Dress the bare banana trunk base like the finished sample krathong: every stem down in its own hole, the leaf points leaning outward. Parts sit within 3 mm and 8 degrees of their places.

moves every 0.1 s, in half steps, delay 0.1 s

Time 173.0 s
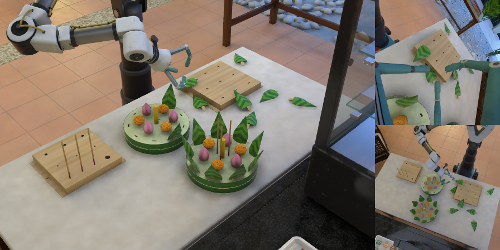C538 R498732622556564553582468452039t500474667i523513668m477513667e365678601

R471610567490484470500
R486610552494490479500
R501598538
R500586540504498499500m503492500
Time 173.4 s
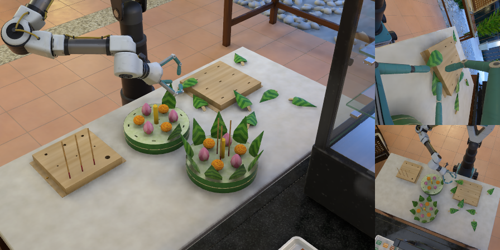C538 R494748630562557553578449464045t500474667i523513668m474523667e362684607

R505556533m505490500
Rm505490500
Rm503490500
R501512517m502490500
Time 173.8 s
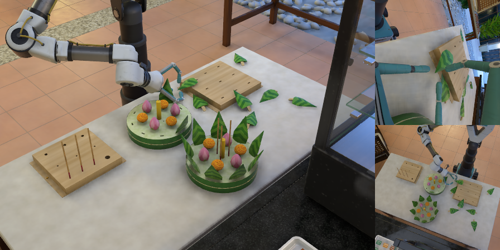C538 R494756633562558553578448465041t500474667i523513668m478517667e363687609

Rm502490500
Rm502490500
hold
Rm501491499
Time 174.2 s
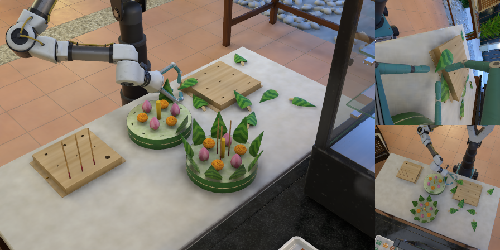C538 R494756632562559553578448466039t500474667i523513668m478514668e363687609

R501514523
R508518534516502501500
R519522548519502500500m501492500
R532526560521502500500
R540528569
